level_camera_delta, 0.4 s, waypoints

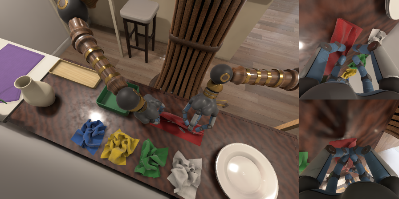R 49 688 278, 41 90 16, 85 -45 29, 3, tips 0 -10 176, 10 0 176, 2 12 176, -12 -1 176. L 229 682 212, -23 83 -50, 77 -15 -61, 35, tips 0 27 178, 27 0 179, 0 -28 178, -27 0 178. Base. Camera 745, 2 88 47, 100 -2 0

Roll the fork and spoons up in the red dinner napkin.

R501499501501500501498t500506496i488500493m498489494r511502493 L515501496498492498501t500501501i501500500m500499500r499500500 B500501500
